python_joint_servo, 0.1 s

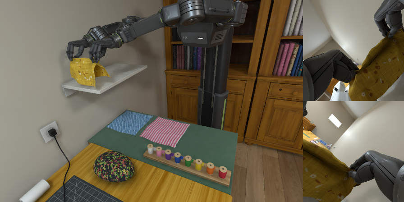R joints 89 33 -95 65 35 -24 60, 784 -175 529, 56 12 -82, 80 16 57, 0, tips 14 36 102, 19 46 107, 4 38 104, -11 38 103, -23 40 92. L joints 99 4 -110 70 28 -63 98, 722 -31 530, 57 4 -82, -82 -5 -57, 0, tips 9 -40 100, 19 -40 105, 5 -46 107, -10 -38 102, -23 -40 91. Torso joints 932. Base. Camera 927 704 673, -49 -75 -45, -81 58 -9
right.servo_j([1.554, 0.572, -1.649, 1.135, 0.617, -0.421, 1.052])
right.gripper.move(0.000)
right.move_thumb(0.014, 0.036, 0.102)
right.move_index(0.019, 0.046, 0.107)
right.move_middle(0.004, 0.038, 0.104)
right.move_ring(-0.011, 0.038, 0.103)
right.move_little(-0.023, 0.040, 0.092)
left.servo_j([1.723, 0.077, -1.924, 1.213, 0.491, -1.091, 1.708])
left.gripper.move(0.000)
left.move_thumb(0.009, -0.040, 0.100)
left.move_index(0.019, -0.040, 0.105)
left.move_middle(0.005, -0.046, 0.107)
left.move_ring(-0.010, -0.038, 0.102)
left.move_little(-0.023, -0.040, 0.091)
torso.move(0.932)
base.move(0.000, 0.000, 0.000)

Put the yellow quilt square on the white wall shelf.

right.servo_j([1.561, 0.496, -1.717, 0.921, 0.749, -0.251, 0.949])
right.move_thumb(0.019, 0.067, 0.082)
right.move_index(0.014, 0.017, 0.090)
right.move_middle(0.005, 0.030, 0.099)
right.move_little(-0.023, 0.041, 0.092)
left.servo_j([1.678, -0.005, -1.924, 1.040, 0.457, -1.028, 1.698])
left.move_thumb(0.018, -0.066, 0.083)
left.move_index(0.014, -0.017, 0.091)
left.move_middle(0.004, -0.031, 0.098)
left.move_ring(-0.010, -0.039, 0.102)
left.move_little(-0.023, -0.041, 0.092)
